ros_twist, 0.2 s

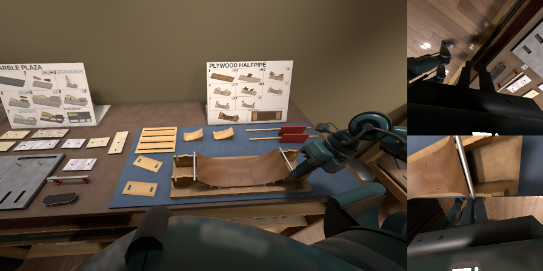R 266 -366 967, 7 37 -93, -18 -91 -38, 7. L 303 444 1012, 0 0 -100, 98 19 0, 18. Base. Head -15 45. Camera 108 -21 1377, 68 -19 -71, -26 -96 0

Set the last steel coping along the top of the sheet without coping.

right_twist: {linear: {x: -0.001, y: 0.001, z: -0.002}, angular: {x: -0.01, y: -0.02, z: 0.00}}
right_gripper: {position: 0.018}
left_twist: {linear: {x: 0.000, y: 0.000, z: 0.000}, angular: {x: 0.00, y: 0.00, z: 0.00}}
left_gripper: {position: 0.018}
cmd_vel: {linear: {x: 0.000, y: 0.000}, angular: {z: 0.00}}
head: {pan: 0.00, tilt: 0.00}
